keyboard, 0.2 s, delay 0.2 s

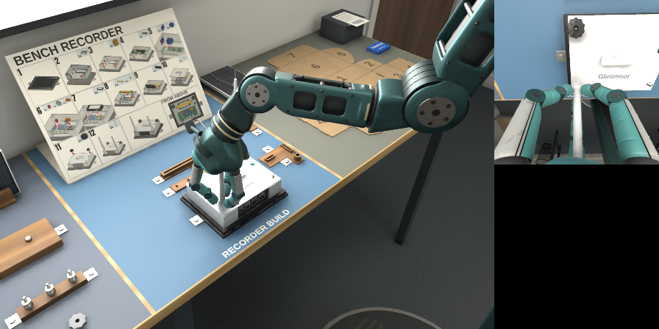R -44 598 602, 0 100 0, 98 0 20, 16, tips 0 -16 152, 14 8 152, -14 8 153. Base. Camera 1486, 0 65 76, 100 -1 0

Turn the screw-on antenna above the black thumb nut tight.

> q24 middle -1 1 0
